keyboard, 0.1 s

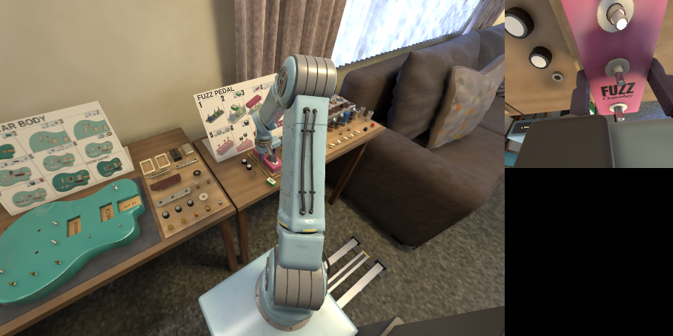R 45 602 617, 0 100 -1, 84 1 54, 57. Camera 1446, 0 73 68, 100 0 0

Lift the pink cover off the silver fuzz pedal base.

> r5 x9
